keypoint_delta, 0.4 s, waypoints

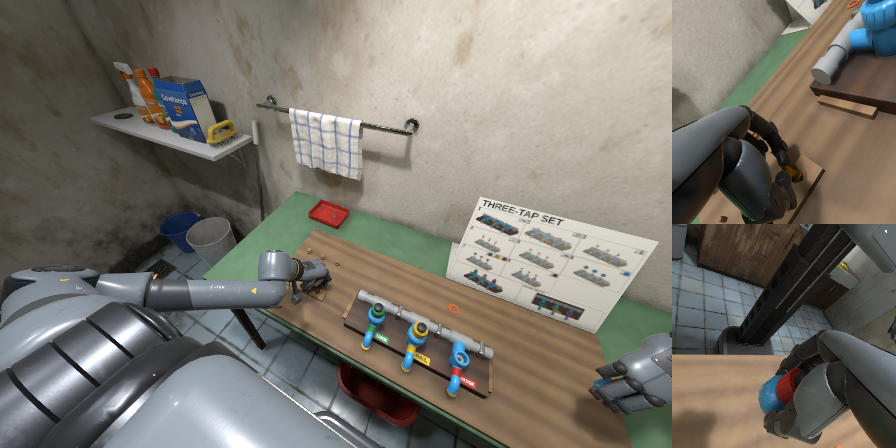R 528 522 85, 0 100 2, -93 1 -36, 36, tips 17 20 124, 26 73 125, 6 71 124, -14 43 56. L -60 653 380, 1 100 1, -78 1 -63, 0, tips 17 -33 108, 24 -52 109, 6 -44 67, -13 -41 60. Base. Camera 701, 0 69 72, 100 0 0

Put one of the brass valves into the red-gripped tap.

R500500500486500495514499505t502520496i499488498m500493498r500500500 L545385501499499501501499499t501497498i500503498m500500500r500500500 B500500500
